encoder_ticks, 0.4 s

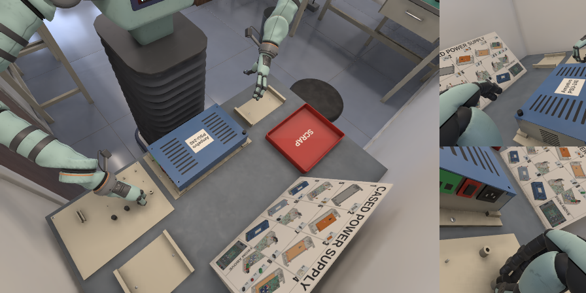R joints 17 72 -44 95 85 -26 -7, 431 -373 24, 6 4 -100, 86 50 7, 7, tips 12 26 104, 18 47 106, 3 45 105. L joints 72 74 -101 125 -1 -12 117, 378 122 153, -12 -49 -86, -84 52 -18, 81, tips 13 31 88, 18 -110 90, 3 -111 91. Torso joints 321. Base. Camera 699 -352 731, -31 37 -88, 65 75 8
2241,2870,1548,3131,3011,1755,1966,7,12,26,104,18,47,106,3,45,105,2865,2893,894,3469,2035,1917,3383,81,13,31,88,18,-110,90,3,-111,91,321,0,0,2048

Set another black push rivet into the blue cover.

2249,2953,1578,3236,2992,1712,2087,0,14,36,101,17,39,103,4,44,104,2864,2893,894,3469,2034,1917,3383,81,13,31,88,18,-110,89,4,-110,91,321,0,0,2048
